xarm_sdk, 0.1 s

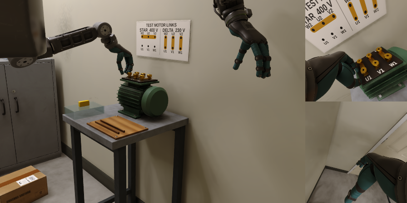R 629 -65 277, 3 3 -100, -7 -100 -3, 96, tips 15 -12 123, 21 106 124, 4 106 125, -13 107 122. L 492 563 190, 3 -8 -100, -97 -25 -1, 22, tips 15 -28 124, 21 -65 125, 4 -66 126, -12 -66 122. Base. Camera 30 -580 370, 46 85 -26, 88 -47 2
right.set_servo_cartesian([628.8, -65.1, 276.6, -178.1, -1.8, -4.0])
right.set_gripper_position(850)
right.move_thumb(14.9, -12.1, 123.1)
right.move_index(21.1, 105.7, 124.2)
right.move_middle(3.9, 106.3, 125.3)
right.move_ring(-12.6, 106.7, 121.6)
left.set_servo_cartesian([492.1, 563.3, 190.1, -179.6, -4.7, -75.3])
left.set_gripper_position(194)
left.move_thumb(15.3, -28.5, 124.5)
left.move_index(20.9, -65.1, 125.4)
left.move_middle(4.0, -65.7, 125.7)
left.move_ring(-12.1, -65.8, 121.9)
base.move(0.0, 0.0, 0.0)

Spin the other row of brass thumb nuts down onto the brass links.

right.set_servo_cartesian([628.7, -67.1, 276.9, -178.3, -1.8, -4.0])
left.set_servo_cartesian([496.7, 521.1, 188.6, -179.8, -4.7, -75.3])
left.set_gripper_position(187)
left.move_thumb(13.8, -29.3, 124.4)
left.move_index(21.0, -64.6, 124.8)
left.move_middle(4.4, -65.4, 125.8)
left.move_ring(-12.3, -65.8, 121.4)
